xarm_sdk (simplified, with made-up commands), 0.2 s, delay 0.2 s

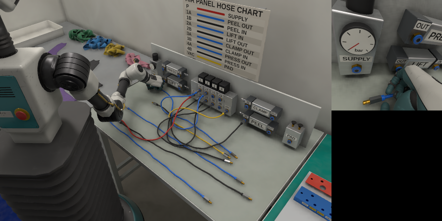R 582 -343 -4, 31 9 -95, 29 -96 1, 9, tips 17 27 106, 18 59 108, 6 44 74, -10 40 66, -21 39 60. Base. Camera -676 -569 854, 77 11 -63, 8 -99 -7
arm.set_servo_cartesian([581.8, -342.5, -4.3, 179.6, -18.6, 17.2])
arm.set_gripper_position(80)
arm.move_thumb(16.8, 27.2, 105.6)
arm.move_index(18.4, 58.7, 107.6)
arm.move_middle(6.5, 43.8, 74.3)
arm.move_ring(-9.8, 39.9, 65.9)
arm.move_little(-21.0, 39.3, 59.7)
base.move(0.0, 0.0, 0.0)

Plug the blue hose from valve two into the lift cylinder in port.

arm.set_servo_cartesian([582.7, -343.1, -8.0, 180.0, -18.1, 17.6])
arm.set_gripper_position(68)
arm.move_thumb(17.1, 25.1, 106.2)
arm.move_index(19.1, 51.0, 107.7)
arm.move_middle(6.4, 44.0, 73.8)
arm.move_ring(-9.8, 39.8, 65.7)
arm.move_little(-20.7, 39.4, 59.9)
base.move(-0.2, 0.0, 0.0)
